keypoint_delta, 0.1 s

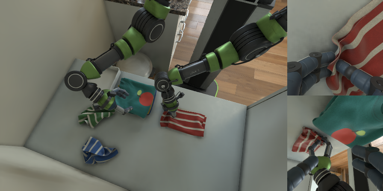R -107 648 231, 59 79 19, -40 9 91, 50, tips 0 -34 145, 12 33 147, -12 33 147. L 99 817 231, 4 100 -6, 52 -7 -85, 0, tips 0 8 142, 12 -8 144, -12 -9 144. Base. Camera 831, -5 93 37, 100 5 0

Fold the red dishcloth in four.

R500500500498501503501500495t500500500i500499500m500499500 L504497497499500502499500503t500479488i500518492m500518492 B500500500
